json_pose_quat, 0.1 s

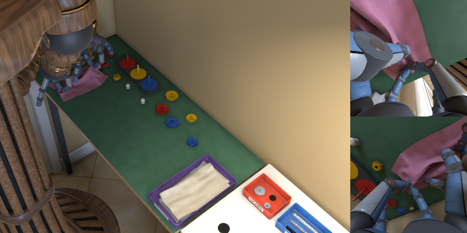R 587 186 832, 0 0 -100, 7 100 0, 1, tips 0 -6 175, 116 0 177, 0 15 174, -115 0 177. L 420 238 795, -1 1 -100, -6 -100 -1, 0, tips 0 12 174, 130 0 169, 0 -8 172, -129 0 170. Base. Camera -559 -953 2297, 56 34 -75, 55 -84 3
{"right": {"position": [0.587, 0.186, 0.832], "rotation": [0.001, -0.033, -0.999, 0.001], "gripper": 0.001, "thumb": [0.000, -0.006, 0.175], "index": [0.116, 0.000, 0.177], "middle": [0.000, 0.015, 0.174], "ring": [-0.115, 0.000, 0.177]}, "left": {"position": [0.420, 0.238, 0.795], "rotation": [0.003, -1.000, 0.030, 0.004], "gripper": 0.000, "thumb": [0.000, 0.012, 0.174], "index": [0.130, 0.000, 0.169], "middle": [0.000, -0.008, 0.172], "ring": [-0.129, 0.000, 0.170]}, "base": [0.000, 0.000, 0.000]}

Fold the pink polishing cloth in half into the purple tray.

{"right": {"gripper": 0.000, "thumb": [0.000, -0.001, 0.172], "middle": [0.000, 0.007, 0.169]}, "left": {"position": [0.420, 0.234, 0.795], "thumb": [0.000, 0.007, 0.172], "index": [0.123, 0.000, 0.173], "middle": [0.000, -0.003, 0.169], "ring": [-0.121, 0.000, 0.175]}}
